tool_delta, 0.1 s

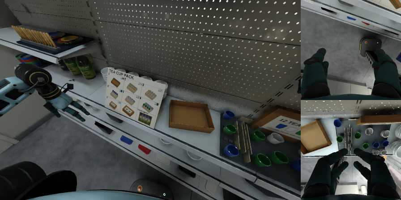R 579 252 259, 1 100 -1, 89 -1 -46, 12, tips 19 -14 131, 19 14 131, -19 14 131, -19 -14 131. L -380 412 281, 0 100 0, 98 0 -18, 112, tips 19 66 131, 19 -66 131, -19 -66 131, -19 66 131. Base. Head 10 47. Camera 621, 0 74 68, 100 0 0

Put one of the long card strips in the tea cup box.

R500503501500500500501t500500500i500500499m500500500r500500500 L499502499500500500500 B503508504
